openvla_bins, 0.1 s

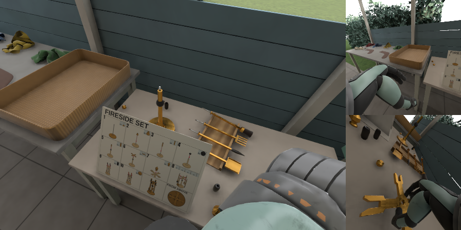R 496 291 672, -5 68 73, -59 -61 53, 18, tips 14 18 91, 14 59 92, 5 37 55. L -565 221 276, 53 31 79, 48 65 -58, 46, tips 13 -10 105, 18 -68 105, 3 -69 105. Base. Head -39 44. Camera 702, 5 -68 -73

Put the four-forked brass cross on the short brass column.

118 114 120 128 124 123 9 128 128 128 128 128 128 128 128 128 128 128 128 128 128 128 148 128 128 128 128 128 128 128 128 128 128 128 128 128 128
